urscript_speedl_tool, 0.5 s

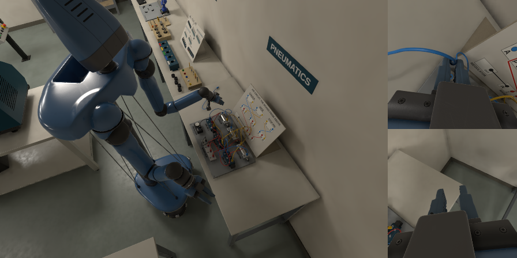R -24 997 293, 67 65 -38, -49 0 -87, 26. L 89 1210 1068, 55 80 24, 72 -30 -63, 12. Base. Camera 2134, -8 82 57, 100 10 0

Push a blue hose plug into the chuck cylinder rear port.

speedl(in_tool([0.000, 0.000, 0.000, 0.00, 0.00, 0.00]), a=5) # right
rq_move(183) # right
speedl(in_tool([-0.069, 0.033, -0.003, 0.09, -0.04, 0.85]), a=5) # left
rq_move(255) # left
set_base([0.000, 0.000, 0.000])
